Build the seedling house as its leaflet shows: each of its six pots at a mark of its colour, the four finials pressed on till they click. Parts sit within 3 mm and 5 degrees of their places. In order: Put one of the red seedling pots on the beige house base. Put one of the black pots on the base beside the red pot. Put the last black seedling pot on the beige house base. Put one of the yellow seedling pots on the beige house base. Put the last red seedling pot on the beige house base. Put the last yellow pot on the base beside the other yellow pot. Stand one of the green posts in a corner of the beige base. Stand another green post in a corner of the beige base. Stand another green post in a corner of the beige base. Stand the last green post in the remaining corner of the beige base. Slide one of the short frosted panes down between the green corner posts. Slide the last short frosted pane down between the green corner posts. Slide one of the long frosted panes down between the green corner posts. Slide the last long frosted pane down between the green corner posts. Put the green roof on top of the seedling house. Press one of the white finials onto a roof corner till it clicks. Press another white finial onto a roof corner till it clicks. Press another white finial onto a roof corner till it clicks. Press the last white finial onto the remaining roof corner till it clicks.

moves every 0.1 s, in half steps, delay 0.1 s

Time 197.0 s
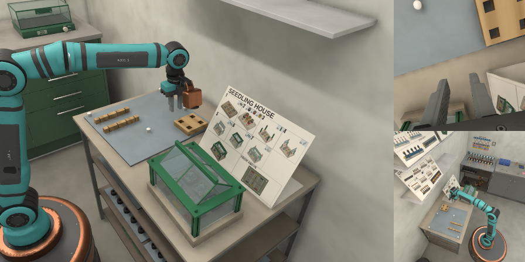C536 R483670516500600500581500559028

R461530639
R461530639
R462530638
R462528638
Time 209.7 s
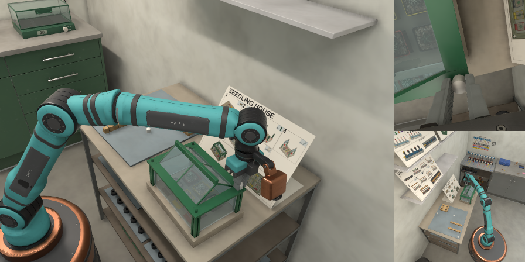C536 R541676417500600500581500559018

hold
hold
R498494499500498500514
hold
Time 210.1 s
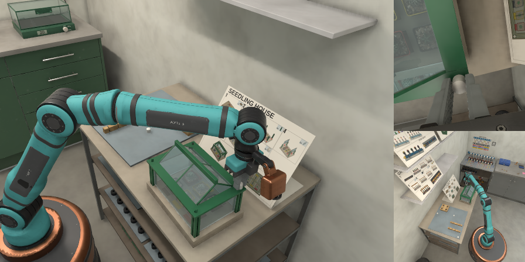C536 R541676417500600500581500559018

hold
hold
hold
hold
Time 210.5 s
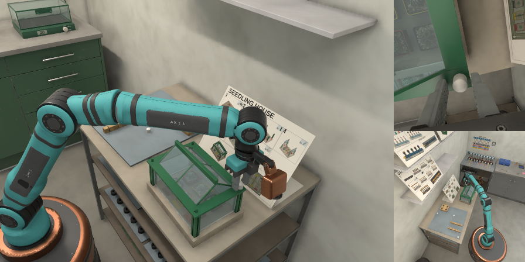C536 R541676417500600500580500560032

R496478500
R494456504
R490432522
R484422547
R473438582
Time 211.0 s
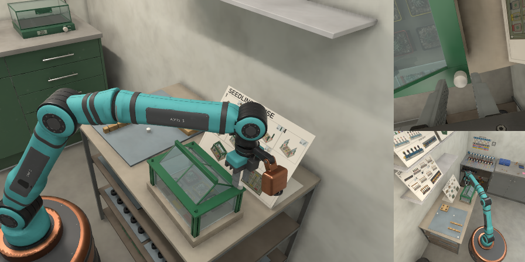C536 R541671418500600500580500560032

R464464610
R457490629
R456504637
R455510639
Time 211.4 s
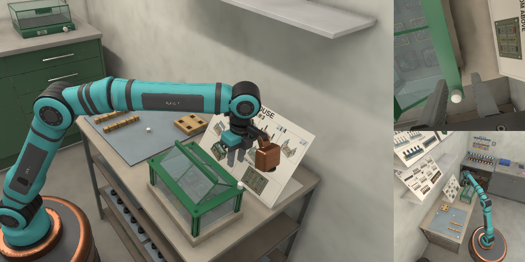C536 R536664433500600500580500560032

R456512637
R454514637
R454514637
R453514638
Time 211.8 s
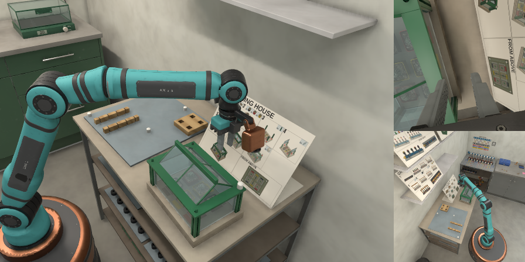C536 R529666455500600500580500560032

R455512639
R455512639
R455512639
R455514639
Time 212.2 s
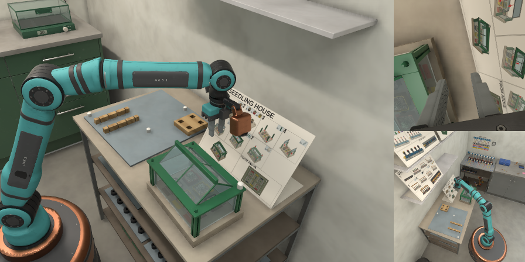C536 R523669478500600500580500560032

R453514638
R453514638
R455512639
R455512639
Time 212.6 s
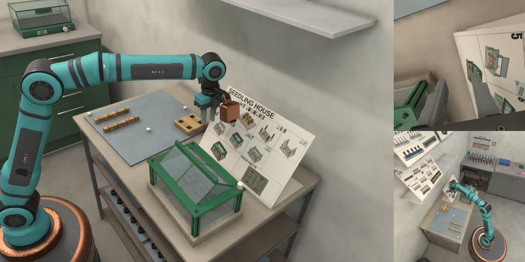C536 R516672500500600500580500560032

R456514637
R454514637
R454514637
R455514639
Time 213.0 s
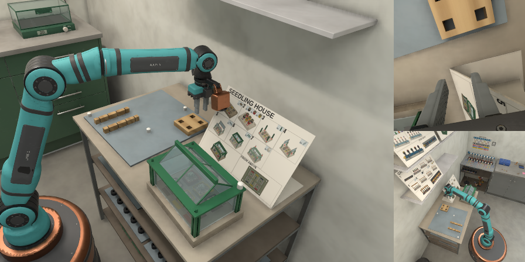C536 R509674522500600500580500560032

R455514639
R455514639
R455514639
R456518637
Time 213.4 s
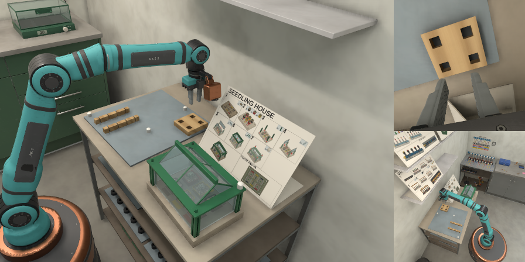C536 R502677545500600500580500560032

R457526635
R458544627
R462566616
R467588590
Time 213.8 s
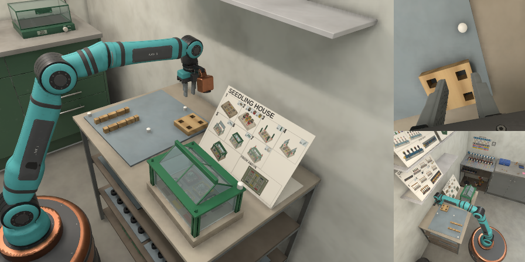C536 R495681567500600500580500560032

R478602564
R486594535
R492572516
R496542505
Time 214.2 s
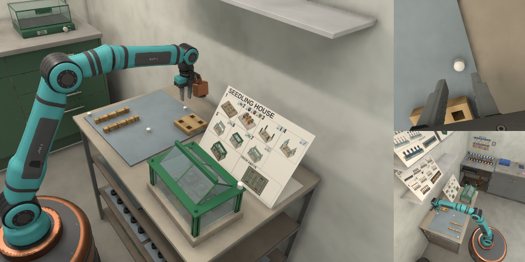C536 R492697579500600500580500560032

hold
hold
hold
R498498499
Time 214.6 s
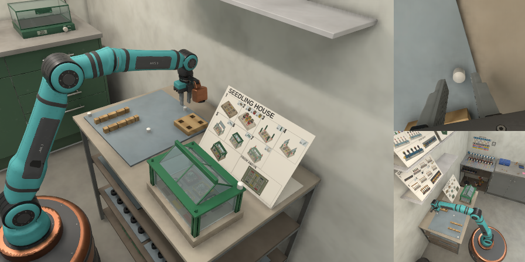C536 R491702580500600500580500560032

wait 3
R499498497
hold
hold
R499508497500502500504
R497518497
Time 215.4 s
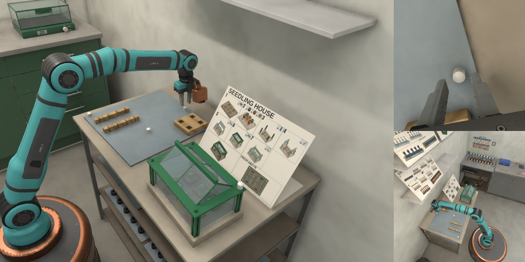C536 R491702580500600500580500560032

R497526497
R496530499
R498528499
R498528499
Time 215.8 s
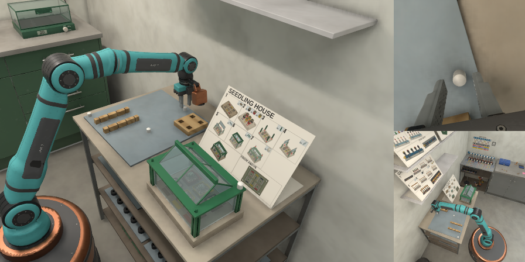C536 R491706579500600500581500559036

R498518499
hold
hold
hold
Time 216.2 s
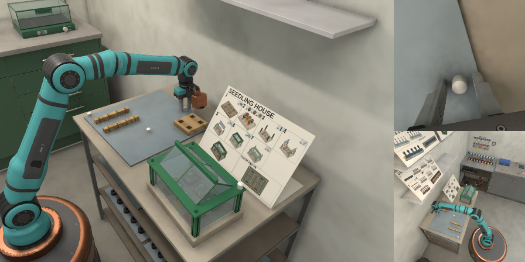C536 R491710579500600500581500559036

R498498499501500498464
hold
hold
hold
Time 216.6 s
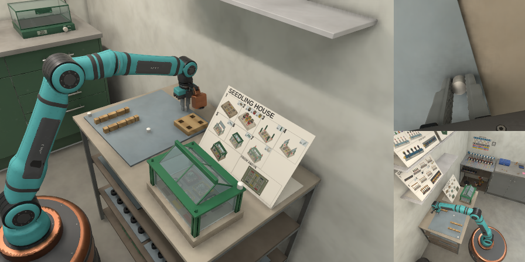C536 R491710579500600500581499559017

hold
R498496499
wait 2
R498476499
R498456495
R501432468
R505420438
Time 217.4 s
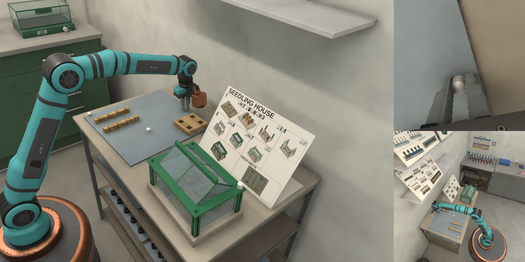C536 R491708579500600500581499559017

R509420403
R509428381
R512440368
R512446363497500501500
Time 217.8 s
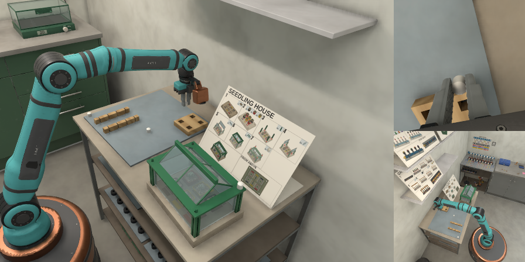C536 R493696567500600501581499559017

R513450361
R513452359
R511452359
R511452359
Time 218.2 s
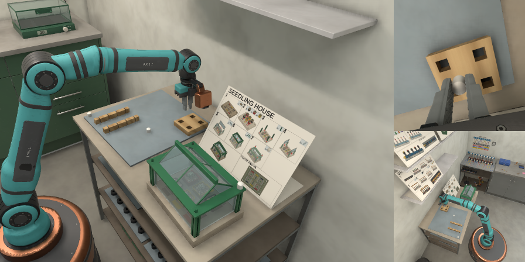C536 R495688545500600500581500559017

R511450361
R511452361
R511452361
R511452361
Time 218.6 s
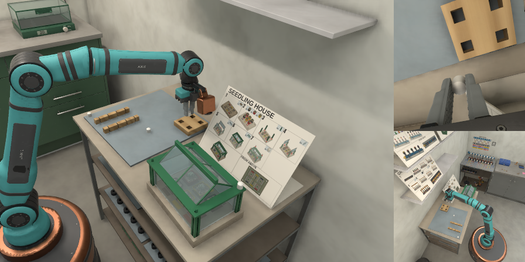C536 R497681522500600500581500559017

R513450361
R511450361
R511452361
R511456361
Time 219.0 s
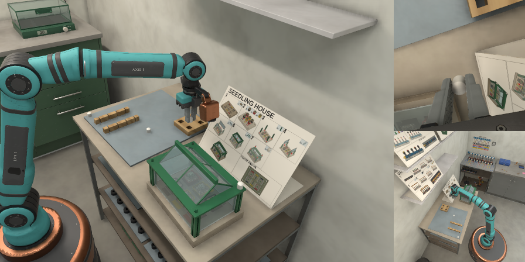C536 R499673499500600500581500559017

R512466363
R511478371
R508502402
R505520438
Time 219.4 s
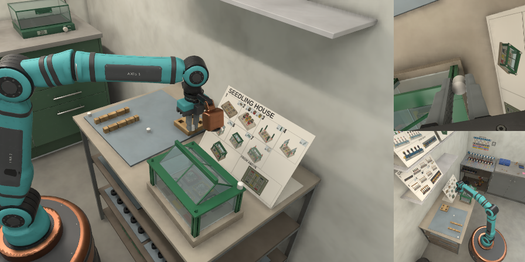C536 R502668477500600500581500559017

R501522470
hold
hold
hold
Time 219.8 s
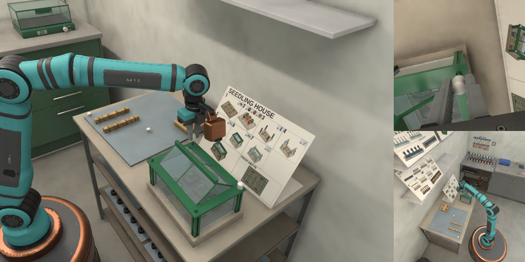C536 R503671469500600500581500559017

hold
R497502501
R497506501
R496512500501500498500
R496514499
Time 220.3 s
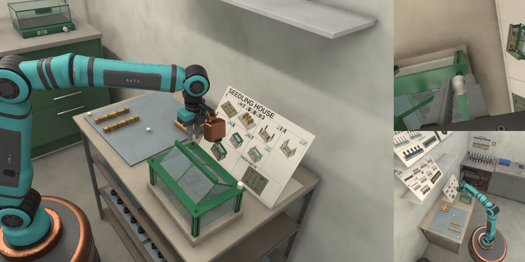C536 R503671469500600500581500559017

R496516499
R498518499
R498520499
R498518499
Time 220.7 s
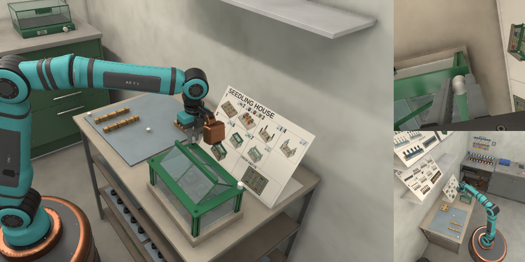C536 R503674469501600500581500559017

R498516499
R497516501
R497516501
R497518501
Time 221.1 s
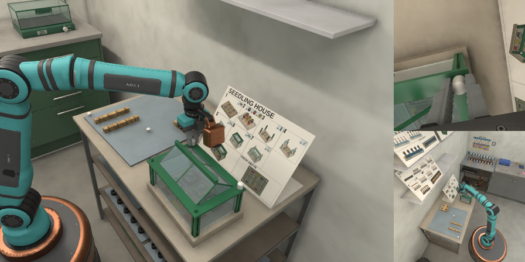C536 R503677469501600500581499559017

R498516499
hold
R498510499
R498502499
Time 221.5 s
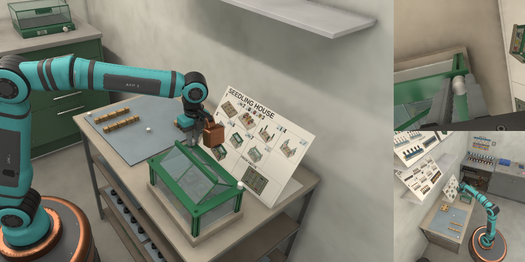C536 R503677469501600500580499559017

R498496499
R496492499
R496490500
hold
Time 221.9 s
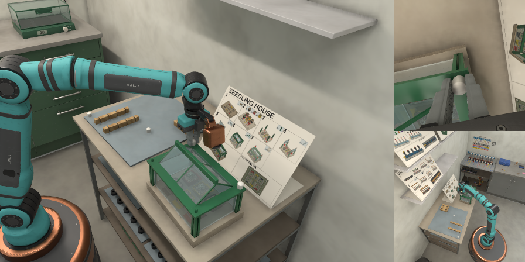C536 R503677469500600500581500559017

hold
hold
hold
R498494499500500500515
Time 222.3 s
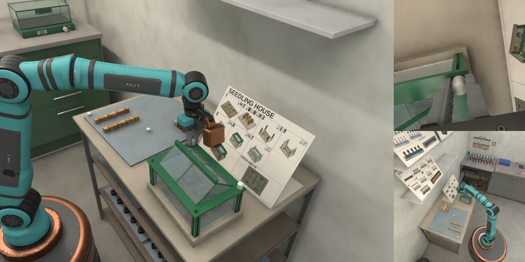C536 R503677469501600500581500559017

hold
hold
hold
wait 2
R496478500
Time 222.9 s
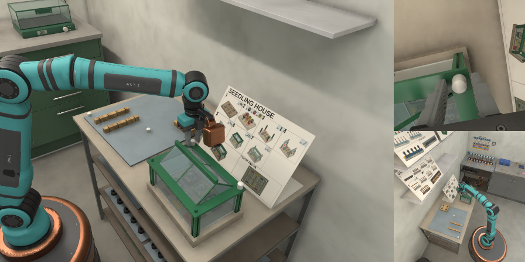C536 R503676469500600500581500559032

R495460502
R483440515
R468438533
R447466561
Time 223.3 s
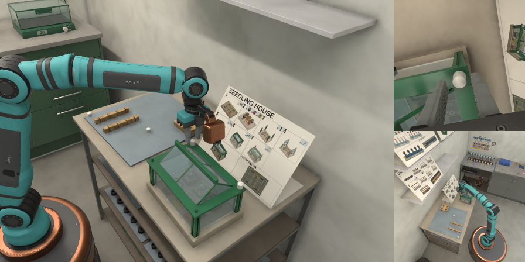C536 R502672470501600500581500559032

R430502582
R419536593
R416554596
R416558596
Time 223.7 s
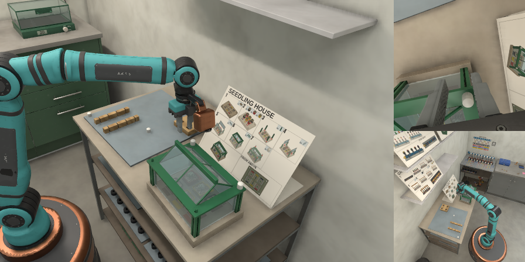C536 R493670481501600500581500559032

R416560596
R416560596
R416562596
R416562596
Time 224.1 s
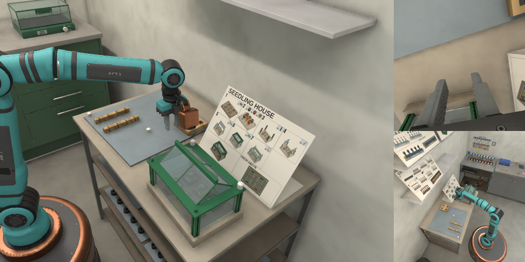C536 R480680496501600499581500559032

R416562596
R418562597
R419562595
R420558591
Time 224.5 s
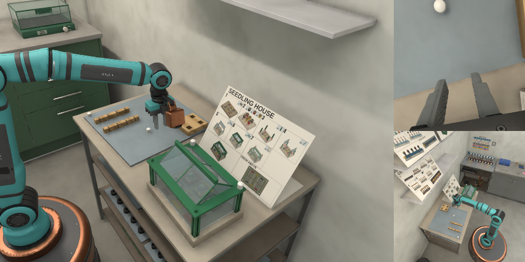C536 R467690512501600499581500559032

R425554585
R437544570
R454532553
R471518532
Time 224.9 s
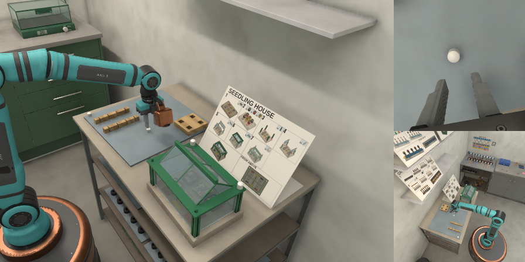C536 R455700526501600499581500559032

hold
hold
hold
hold
